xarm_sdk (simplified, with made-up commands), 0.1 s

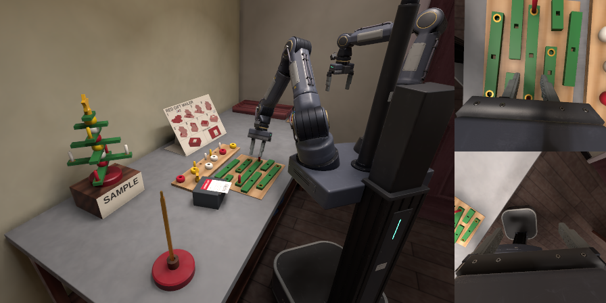R 407 -181 376, 0 0 -100, 0 -100 0, 110. L 354 284 89, -29 30 -91, 73 68 0, 40. Base. Camera -653 720 656, 86 -24 -45, -28 -96 -1
right.set_servo_cartesian([407.0, -180.8, 376.3, -180.0, 0.1, 0.0])
right.set_gripper_position(850)
left.set_servo_cartesian([354.3, 284.5, 89.5, -179.8, -24.7, 133.1])
left.set_gripper_position(306)
base.move(0.0, 0.0, 0.0)

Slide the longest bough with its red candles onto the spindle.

right.set_servo_cartesian([407.1, -180.6, 376.3, -180.0, 0.1, 0.0])
left.set_servo_cartesian([348.8, 290.3, 74.8, -179.8, -24.8, 133.6])
base.move(-0.1, 0.1, 0.0)
